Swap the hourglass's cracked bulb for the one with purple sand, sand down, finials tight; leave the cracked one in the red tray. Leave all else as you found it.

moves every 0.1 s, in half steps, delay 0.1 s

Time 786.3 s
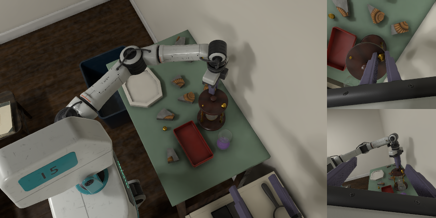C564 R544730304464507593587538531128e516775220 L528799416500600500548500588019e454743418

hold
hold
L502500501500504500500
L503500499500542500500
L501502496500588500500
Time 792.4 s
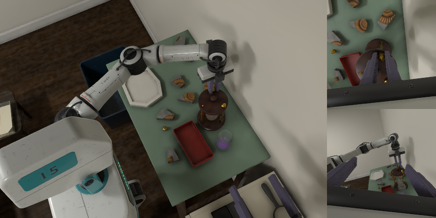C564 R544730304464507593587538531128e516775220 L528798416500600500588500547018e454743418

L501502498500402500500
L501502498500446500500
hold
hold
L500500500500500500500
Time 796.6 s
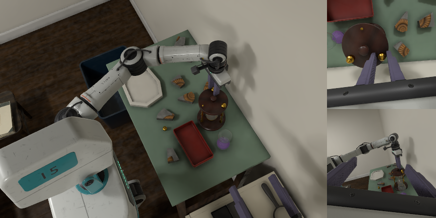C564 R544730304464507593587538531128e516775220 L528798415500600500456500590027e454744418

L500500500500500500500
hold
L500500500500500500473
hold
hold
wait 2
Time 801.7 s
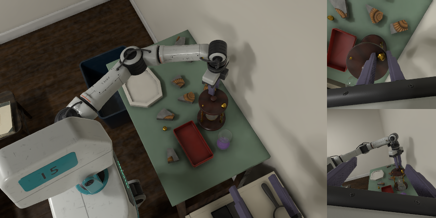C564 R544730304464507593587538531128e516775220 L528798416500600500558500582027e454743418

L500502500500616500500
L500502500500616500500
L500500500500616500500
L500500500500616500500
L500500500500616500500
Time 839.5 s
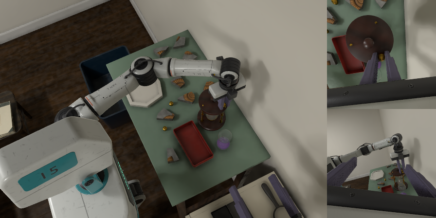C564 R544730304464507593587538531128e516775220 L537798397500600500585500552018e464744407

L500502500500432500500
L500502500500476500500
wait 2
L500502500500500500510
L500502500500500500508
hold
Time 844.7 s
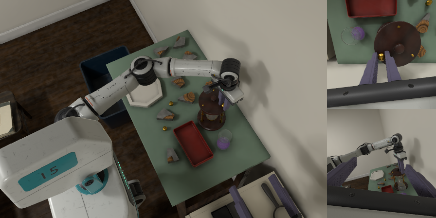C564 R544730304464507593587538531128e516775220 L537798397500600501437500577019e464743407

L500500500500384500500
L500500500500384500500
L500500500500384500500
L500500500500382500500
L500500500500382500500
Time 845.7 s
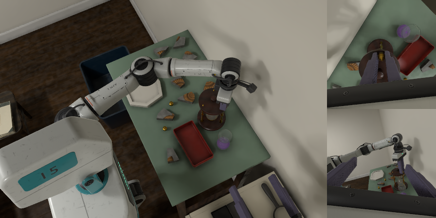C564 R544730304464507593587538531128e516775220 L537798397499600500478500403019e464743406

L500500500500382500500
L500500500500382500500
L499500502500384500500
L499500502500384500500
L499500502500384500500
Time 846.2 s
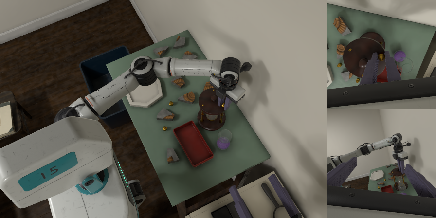C564 R544730304464507593587538531128e516775220 L537798397500600500578500437019e464743407

L500500500500382500500
L500500500500382500500
L499500502500384500500
L499500502500384500500
L499500502500392500500
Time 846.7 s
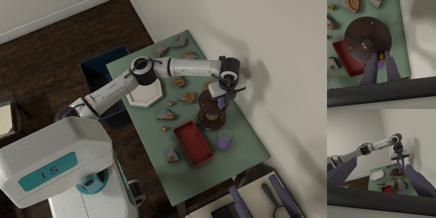C564 R544730304464507593587538531128e516775220 L537798397501600500585500552019e464744407

L500502500500432500500
hold
hold
L498502499500500500500
hold
hold
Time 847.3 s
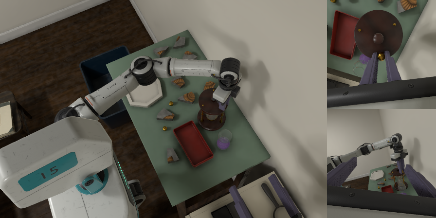C564 R544730304464507593587538531128e516775220 L537798397500600500557500582019e464744407

L500500500
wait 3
L500500500500500500510
L500500500500500500508
hold
hold
L500500500500502500500
L500500500500538500500
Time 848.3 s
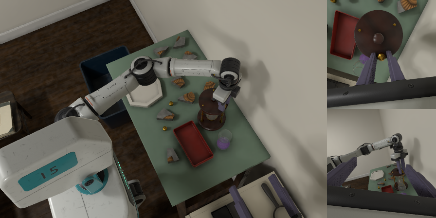C564 R544730304464507593587538531128e516775220 L537798397500600500557500582027e464744407

L500500500500582500500
L500500500500604500500
L500500500500608500500
L500500500500608500500
L500500500500608500500
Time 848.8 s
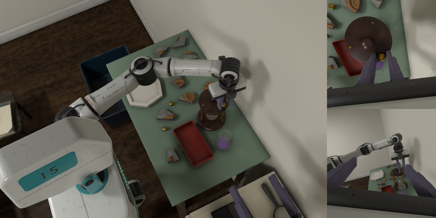C564 R544730304464507593587538531128e516775220 L537798397500600500597500524027e464744407

L500500500500608500500
L500500500500608500500
L500500500501608498500
L500500500501608498500
L499500502500608500500
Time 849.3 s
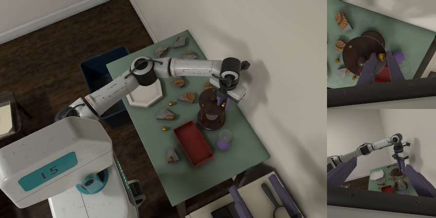C564 R544730304464507593587538531128e516775220 L537798397500600500570500429027e464743407

L500500500500608500500
L500500500500608500500
L500500500500608500500
L500500500500608500500
L500500500500608500500
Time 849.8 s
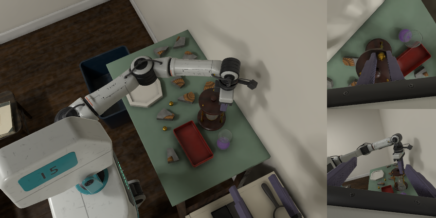C564 R544730304464507593587538531128e516775220 L537798397500600500474500403027e464743407

L500500500500608500500
L500500500500608500500
L500500500500608500500
L500500500500608500500
L500500500500608500500
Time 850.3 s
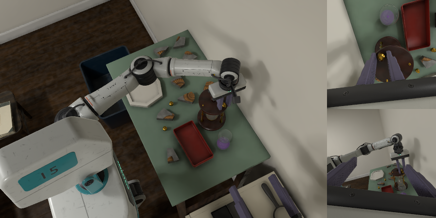C564 R544730304464507593587538531128e516775220 L537798397500600500404500473027e464743407

L500500500500608500500
L500500500500608500500
L500498500502606501500
L500498500502572501500
L500500500500528500500
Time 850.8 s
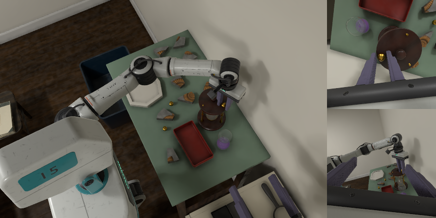C564 R544730304464507593587538531128e516775220 L537798397500600500427500568027e464743407

hold
hold
L500500500500500500473
hold
hold
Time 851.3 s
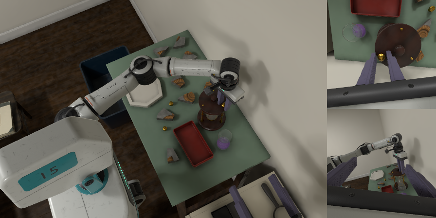C564 R544730304464507593587538531128e516775220 L537798397500600500436500577027e464743407

hold
L500500500500496500500
L500500500500462500500
L500500500499418502500
L500500500499396502500
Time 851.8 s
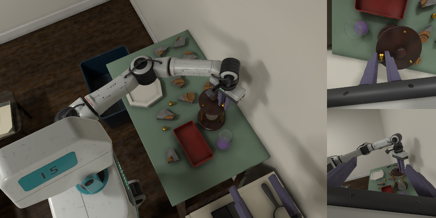C564 R544730304464507593587538531128e516775220 L537798397500600500416500554018e464743407

L500500500500392500500
L499500502500392500500
L497500501500392500500
L498500499500392500500
L500500500500392500500
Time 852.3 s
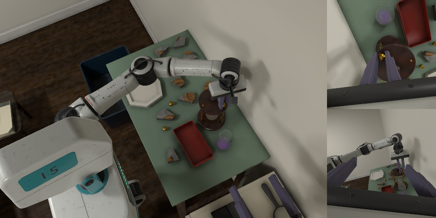C564 R544730304464507593587538531128e516775220 L537798397500600500406500465018e464743407

L500500500500392500500
L498500499500392500500
L498500499500392500500
L498500499500392500500
L498502499500392500500
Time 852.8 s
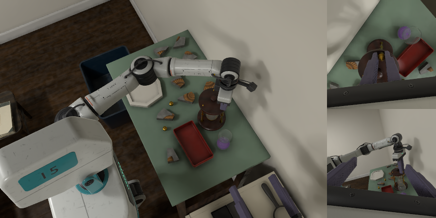C564 R544730304464507593587538531128e516775220 L537798397500600500482500402018e464743407

L498502499500392500500
L500502500499392502500
L500502500499392502500
L498502499500390500500
L498502499500390500500
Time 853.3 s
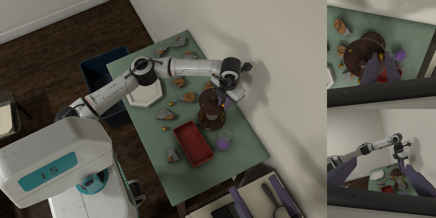C564 R544730304464507593587538531128e516775220 L537798397500600500576500435018e464743406

L500502500500392500500
L500502500500392500500
L500502500500392500500
L500502500500392500500
L500502500500392500500
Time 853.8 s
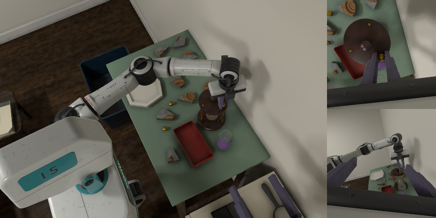C564 R544730304464507593587538531128e516775220 L537798397500600500595500533018e464743407

L500502500500394500500
L500498500500430500500
L500496500500474500500
L500490500
L500488500
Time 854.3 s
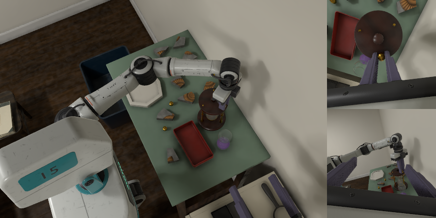C564 R544730304464507593587538531128e516775220 L537797397500600500557499582018e464743407

L500492500500500500500
L500496500
hold
hold
L497476501500522500500
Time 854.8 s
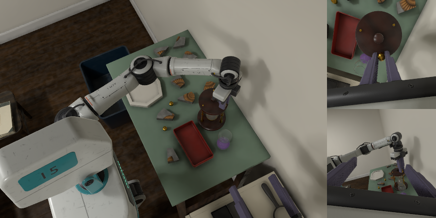C564 R544730304464507593587538531128e516775220 L537796397500600500557500582018e464742407

L492456504500548500500
L468460512500568500500
L440476525500580500500
L417490536499590502500
L405500540499596502500e418500575
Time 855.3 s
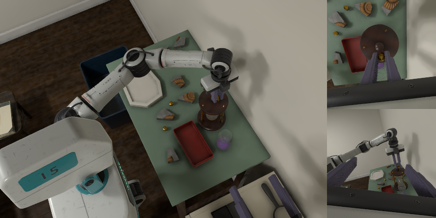C564 R544730304464507593587538531128e516775220 L528788401501600501593499538018e458739413

L400506541499600502500e409500569
L401512539499600504500e409510559
L416532534499598504500e420522546
L437556526499596502500
L456580516499596502500
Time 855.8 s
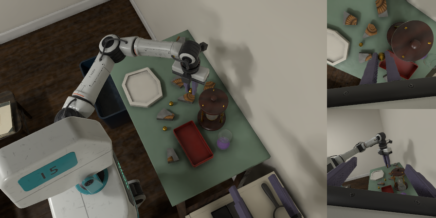C564 R544730304464507593587538531128e516775220 L504793412501600500585499447018e434742431

L467598509499598502500
L471606509499600502500
L473606510500598500500
L476606508501590498500
L479602505498578499500
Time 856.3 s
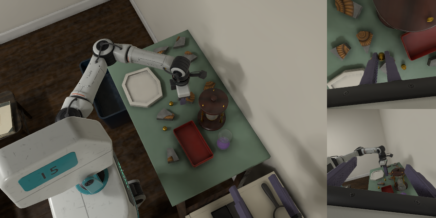C564 R544730304464507593587538531128e516775220 L495821415499600500508500400018e424754436

L486590503498550499500
L495572502500522500500
L497548501501508498500
L500528500
L500512500
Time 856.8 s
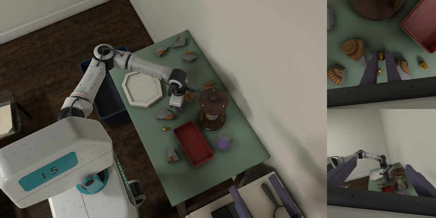C564 R544730304464507593587538531128e516775220 L492841416500600500476500403018e421762436

hold
hold
R495516526497506497460 L500502500500500500512
R489532555493510491460 L500496500
R485544577490514488460 L500472500
R483550589488518485500 L503442499501500496500
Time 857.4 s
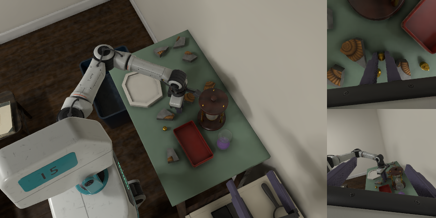C564 R543733310468511594589536527128e516777220 L492841416500600500476500403018e421762436

R481552593486518485460 L505418498506502483500
R481554593486518485460 L509408499507504469500
R481554595486518486462 L511412498504504459500
R481554595486518486500 L513422494501506456500
R481552593483518488500 L513426492495508456500
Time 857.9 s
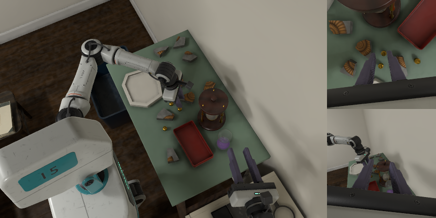C564 R538748336486527595596526507035e516779224 L494820415522598504474509404030e409756439

R481552593483516488500 L512428490488508457500
R481554593483516488500 L510432489481508459500
R481554593483518489500e516498574 L511434487476510461500
R482554591482518491500 L509436486474512465500
R482554591482516491500 L506442489474510472500
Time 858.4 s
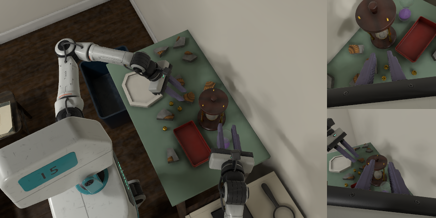C564 R533763361504542591598514489035e522777239 L497801412558581489471507405030e385753438

R482554591482516491500 L504464495485506484500
R482554591481516493500
R482554591480516495500 L501500498498500499500
R482552587482514496500 L500502500
R484542573485512495500
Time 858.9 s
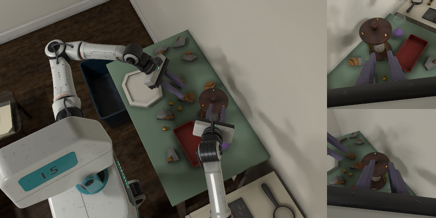C564 R528778387519557580596505474035e522774266 L498792411567570476467500406030e378751436

R489532554489510496500
R494518528
R500506506498502499500
hold
hold
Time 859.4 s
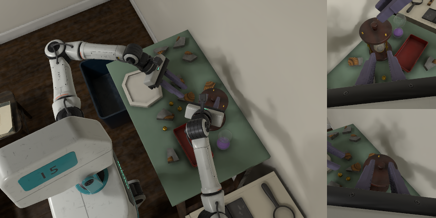C564 R525785399525563574595500468035e518772281 L498792411567570476467500406030e378751436

R505524515
R511548527
R513554530
R512546526
R507526515
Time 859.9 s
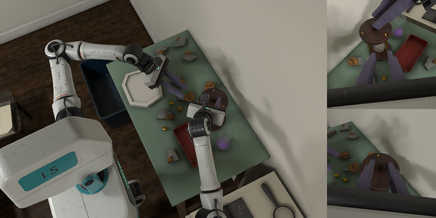C564 R527793404525563573595500468035e516775283 L498792411567570476467500406030e378751436

hold
hold
hold
R500500500500500500465
hold
hold
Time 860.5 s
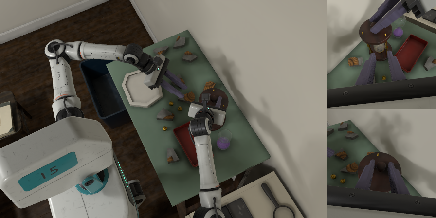C564 R528796406525563574595500468033e515776284 L498792411567570476467500406030e378751436

hold
hold
R500494500
R500488500
R500480500
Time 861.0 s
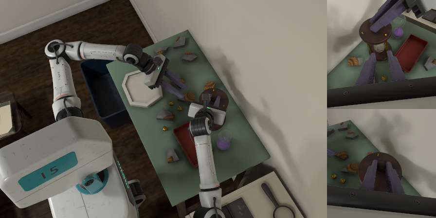C564 R528795406525563574595500468023e516775284 L498792411567570476467500406030e378751436

R500478500
R500474500
R500474500
R500482500
hold
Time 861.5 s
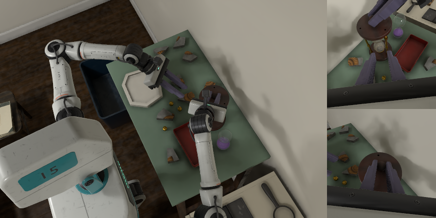C564 R528789405525563574595500468023e516772285 L498792411567570476467500406030e378751436

hold
hold
R504484495500504500500 L522502491500480500540
R511470483500508500500 L544504484500460500500
R527472454500512500500 L555504477500452500500
R543482428500514500500 L557504476502448501500e605508516
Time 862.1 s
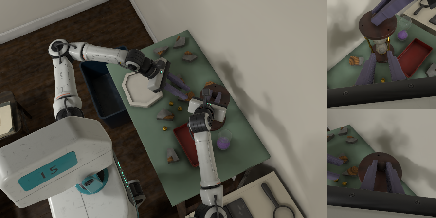C564 R529786404528563573594500465023e517770285 L503793409570570486481500402030e383752437

R551488412499516502500 L559502477500444500500
R553490404499518502500 L561500477501442498500
R554490403500518500500 L554502481501446498500
R557490401500518500500 L544500484501454498500
R557488401500518500500 L525500490500472500500
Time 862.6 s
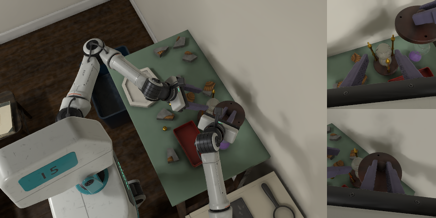C564 R544782377540563567586500449023e524772262 L520794402567570525535500406070e424756436

R555490401497518501500
R554490403499518502500
R553488406500518500500
R545492421498516499500
R535494438498512499500
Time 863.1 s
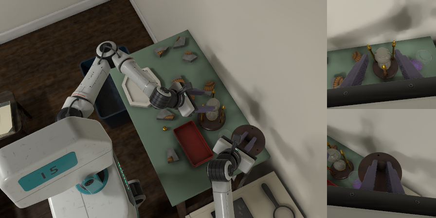C564 R558778351550563560576500435023e524771243 L522794401564570531543500410070e427756435

R521496465
R506498489500502500500
R500500500
hold
L500502500
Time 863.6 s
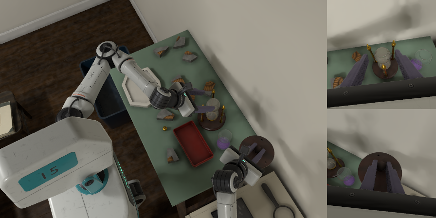C564 R562778344553563557574500432023e524771240 L522794401564570530543500410070e427756435

L509520503
L518542509
L523556513
L523558513
L519554511
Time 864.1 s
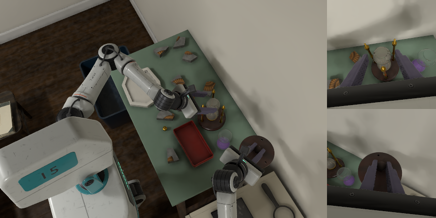C564 R562778344553563557574500432023e524771240 L525802403564571530543500410070e428760434

L518544509e503514497
L511526504e500506500
L504508501e497504501
Le497502501
hold
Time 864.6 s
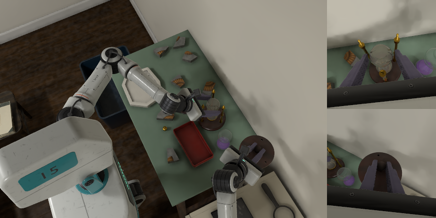C564 R562778344552563557574500432023e524771240 L529812405564570530542500409070e429764433

L498500499500500500497
hold
L500500500
hold
hold
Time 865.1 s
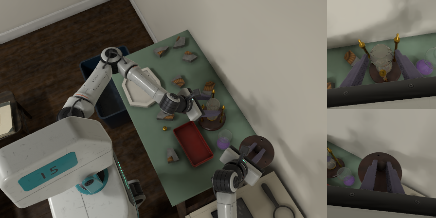C564 R562778344553563557574500432023e524771240 L529812405564570530543500410067e428764433

L500500500500500500497
hold
L500500500500500500497
hold
L500500500500500500497
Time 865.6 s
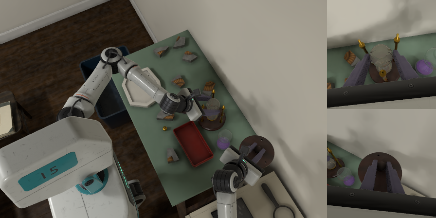C564 R562778344553563557574500432023e524771240 L529812405564570530543500409061e428764433

hold
L500500500500500500497
hold
L500500500500500500497
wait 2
L500498500
L500482500
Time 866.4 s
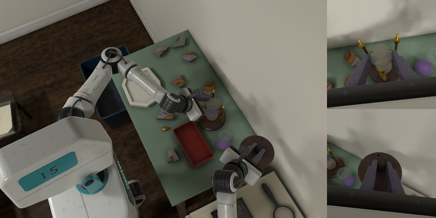C564 R562778344553563557574500432023e524771240 L529812405564570530543500409056e428764433

L500460500
L500436500
L500418500e502460505
L500398500e505450504
L500388500e511448500
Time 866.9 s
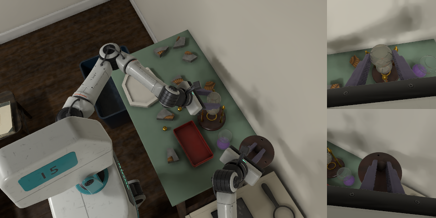C564 R562778344553563557574500432023e524771240 L529796405564570530542500409056e429758434

L501384498500500500500
L497388497500502500500
L483410483500510500500
L465438466501520498500
L442472447501532498500
